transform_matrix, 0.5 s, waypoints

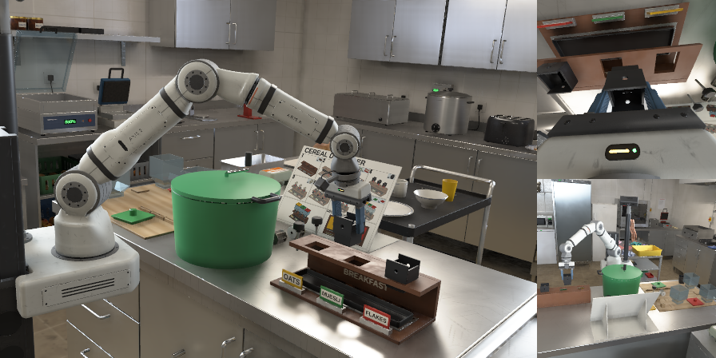R 594 -405 198, 21 3 -98, -14 99 0, 57. Base. Camera -387 -1312 641, 60 76 -25, 79 -61 5
matrix: -0.967 -0.139 0.213 0.594 -0.136 0.990 0.028 -0.405 -0.215 -0.002 -0.977 0.198; gripper: 0.057
base: 0.000 0.000 0.000

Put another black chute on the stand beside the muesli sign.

matrix: -0.967 -0.139 0.213 0.599 -0.136 0.990 0.028 -0.436 -0.215 -0.002 -0.977 0.174; gripper: 0.047
